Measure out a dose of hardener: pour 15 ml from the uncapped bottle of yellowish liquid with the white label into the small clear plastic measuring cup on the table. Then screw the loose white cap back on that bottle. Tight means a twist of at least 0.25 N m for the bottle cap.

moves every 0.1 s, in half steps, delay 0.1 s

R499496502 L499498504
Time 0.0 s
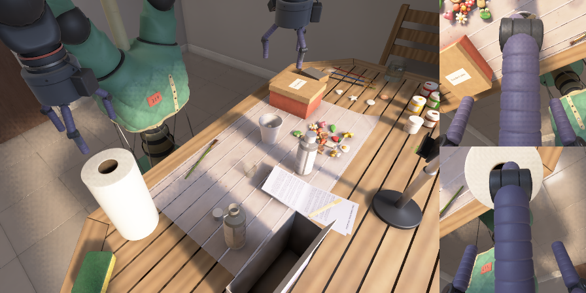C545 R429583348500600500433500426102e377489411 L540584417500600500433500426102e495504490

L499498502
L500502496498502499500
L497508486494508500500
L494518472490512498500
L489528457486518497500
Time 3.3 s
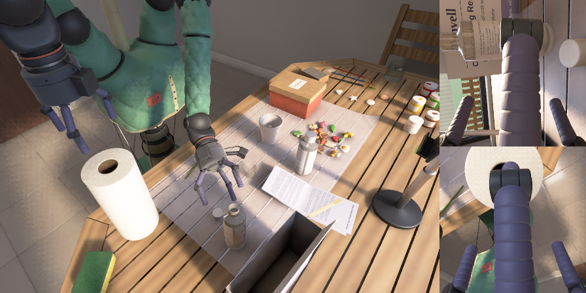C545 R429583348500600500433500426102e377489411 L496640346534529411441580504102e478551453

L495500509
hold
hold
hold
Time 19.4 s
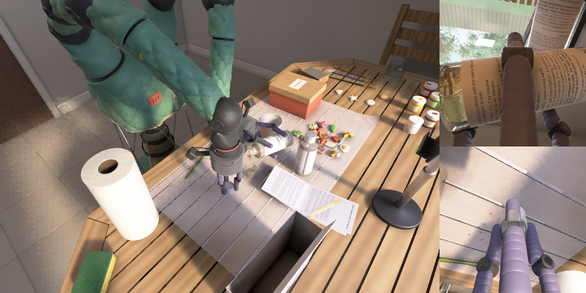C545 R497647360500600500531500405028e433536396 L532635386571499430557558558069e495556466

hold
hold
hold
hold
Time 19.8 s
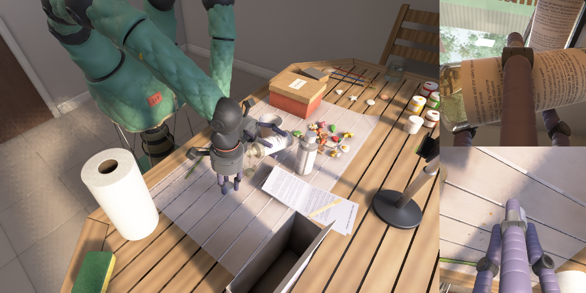C545 R497647360500600500531500405028e433536396 L532635386571499430557558558069e495556466

hold
hold
hold
hold
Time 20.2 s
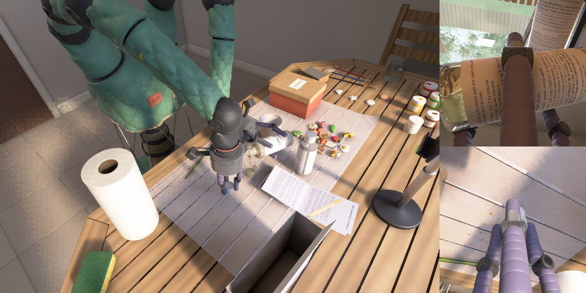C545 R497647360500600500531500405028e433536396 L532635386571499430557558558069e495556466

hold
hold
hold
hold
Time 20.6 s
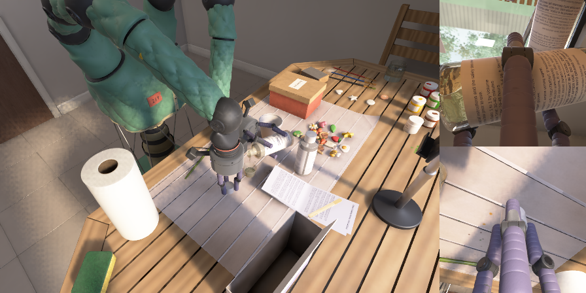C545 R497647360500600500531500405028e433536396 L532635386571499430557558558069e495556466

hold
hold
hold
hold
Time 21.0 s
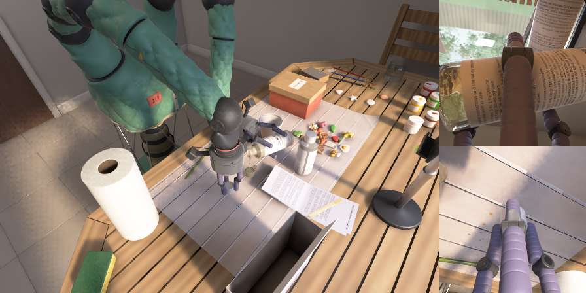C545 R497647360500600500531500405028e433536396 L532635386571499430557558558069e495556466

hold
hold
L499502502495500507500
L497510501489500517500
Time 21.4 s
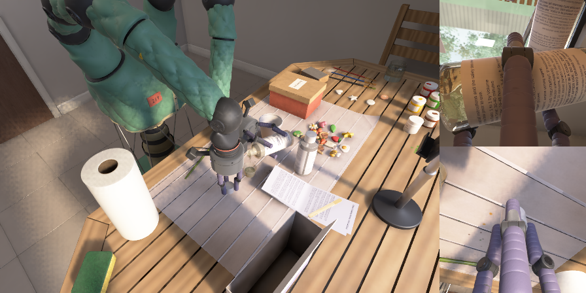C545 R497647360500600500531500405028e433536396 L532635386571499430557558558069e495556466

L496520500482500530500
L492524499479500537500
L493512497476500540500
L493498497476500540500
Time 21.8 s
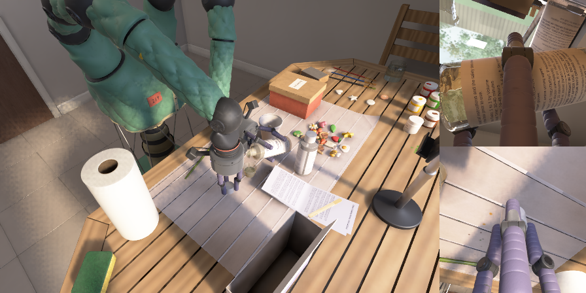C545 R497647360500600500531500405028e433536396 L532638385571504430546572551069e495557466

L494486498479500537500
L494484500483500532500
hold
L497492501494500510500
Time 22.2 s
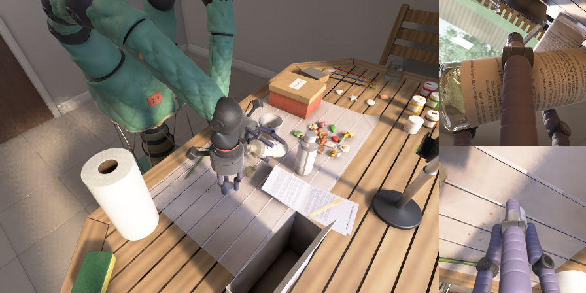C545 R497647360500600500531500405028e433536396 L531637385569510429530586542069e494553466

hold
hold
hold
hold
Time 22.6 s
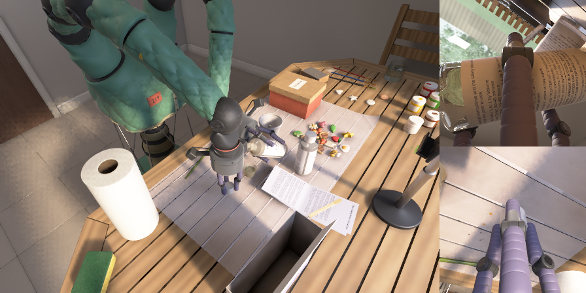C545 R497647360500600500531500405028e433536396 L530637385569511429527587540069e494551466

hold
hold
hold
hold
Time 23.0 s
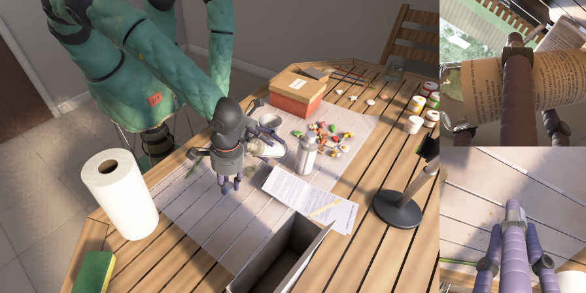C545 R497647360500600500531500405028e433536396 L530637385569511429527587540069e494551466

hold
hold
hold
hold
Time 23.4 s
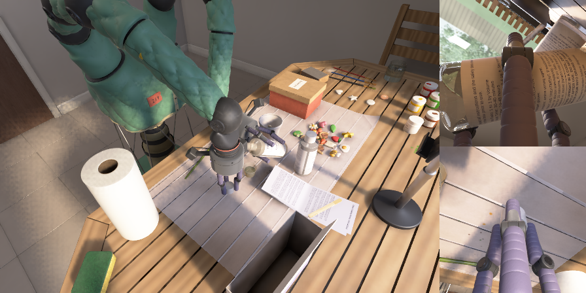C545 R497647360500600500531500405028e433536396 L530637385569511429527587540069e494551466

hold
hold
hold
hold
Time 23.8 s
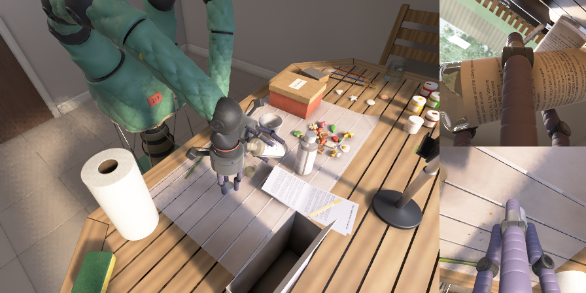C545 R497647360500600500531500405028e433536396 L530637385569511429527587540069e494551466

hold
hold
hold
hold
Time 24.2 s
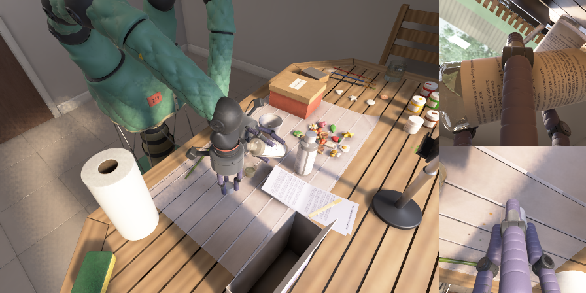C545 R497647360500600500531500405028e433536396 L530637385569511429527587540069e494551466

hold
R500488500498490499500 L499494502497500503500
R499476497498478499500 L497490501495500509500
R501456492500466500500 L497486501490500515500
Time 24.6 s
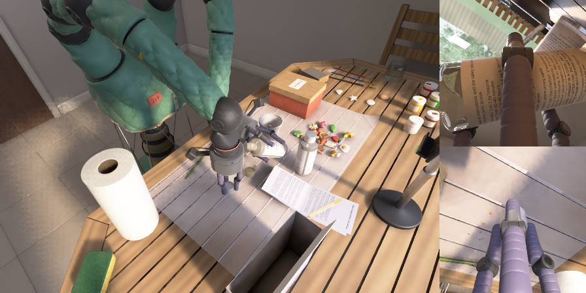C545 R497646360500600500533500406028e433536396 L530637385569511429527588539069e494551467

R501440487500458500500 L494482500486500525500
R501422481500454500500 L491478495482502531500
R500410478500450500500 L488472487479502537500
R500400477500450500500 L481466471478504541500
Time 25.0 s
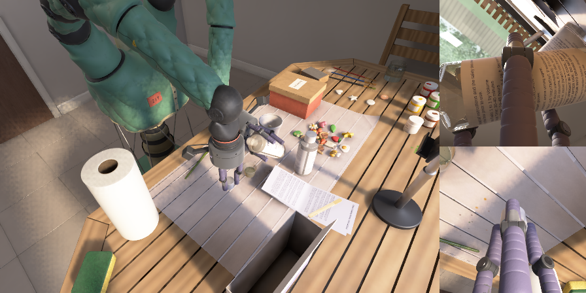C545 R497637357500600500555500416028e432532396 L530635384567515427514594532069e494548467

R503398475500450500500 L474462456479506543500
R500400477500450500500 L465458440479508543500
R501398475500450500500 L460454427479510543500
R500398477500452500500 L455452416480510542500
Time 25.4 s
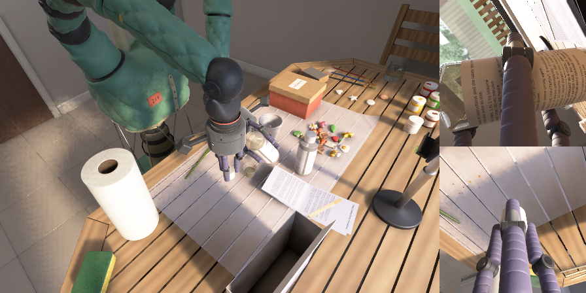C545 R497620353500600500577500436028e429526397 L525629376560521423491598519069e492541467

R501398475500452500500 L452456413482512542500
R501400475499450502500 L452466409482512540500
R501404475499450502500 L450484406483510538500
R503420471500450500500 L446506400485510535500
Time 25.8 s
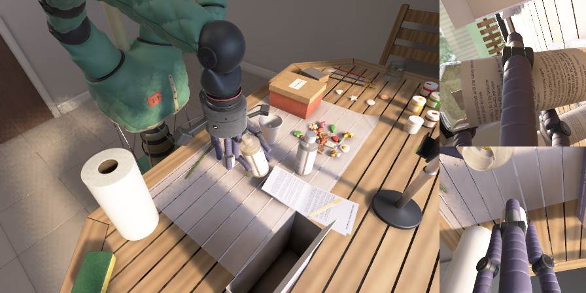C545 R498604348500600500592500460028e428521398 L518623361549525417468594510069e487536464

R503440465500450500500 L445526398487508529500
R502472456500450500500 L444544395488508525500
R502502449499450502500 L446556400490506522500
R503526454499452502500 L455562416491506518500
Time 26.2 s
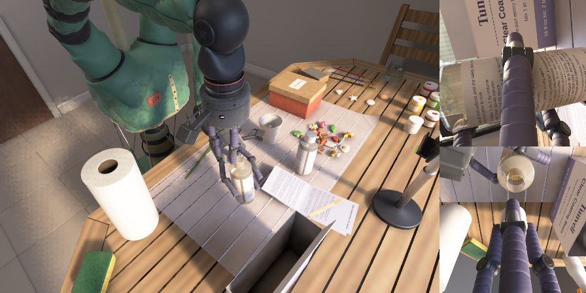C545 R498595342500600500599500488028e430524398 L509628343541527413453588505069e481544456

R502538460500452500500 L464562437492504514500
R500540477500450500500 L476556463495504509500
R500538489498450499500 L486546482496502505500
R498536499498450499500 L495532496
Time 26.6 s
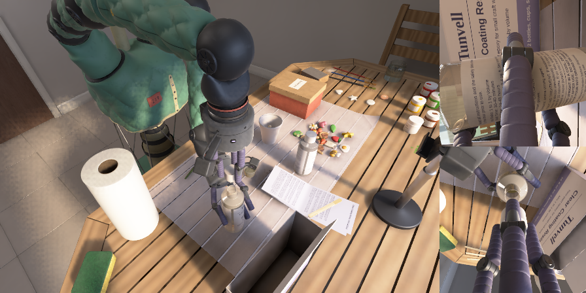C545 R499602335500600501599500517028e434535395 L503639332537526411446584503069e476559449

R499534502498452499500 L500518500
R499532504500458500500
R499528504500466500500
R499520504500478500500
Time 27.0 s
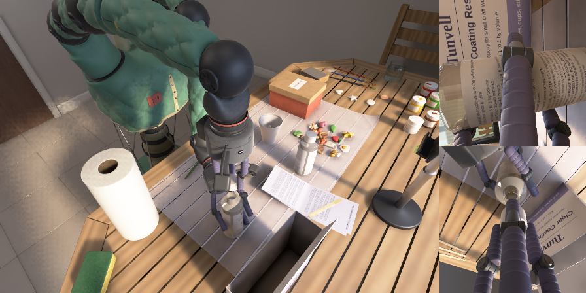C545 R499608334500600500591500542028e434538394 L503642331536526411445584502069e475564448

R498512506
hold
hold
hold
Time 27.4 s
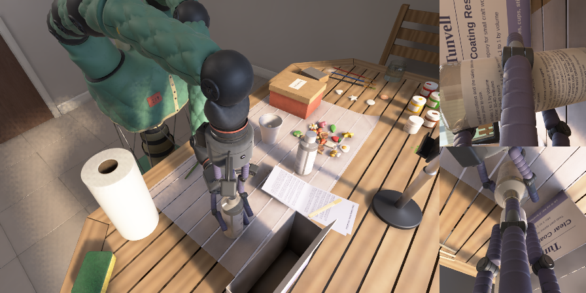C545 R499611334500600500587500549028e434539393 L503642331536526411446584502069e475564448

hold
hold
R498498506
hold
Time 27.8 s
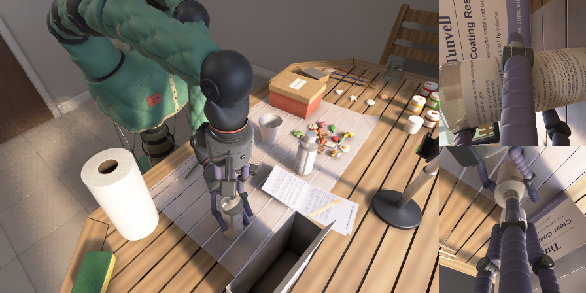C545 R499611334500600500587500549028e434539393 L503642331536526411446584502069e475564448

hold
hold
R496506505
R496516505
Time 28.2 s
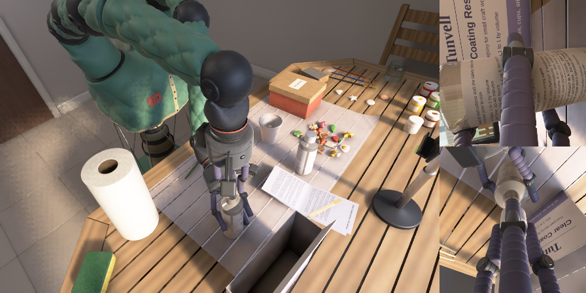C545 R499611334500600500587500549028e434539393 L503642331536526411446584502069e475564448

R496528505
R496532505
R498532506
R499530504
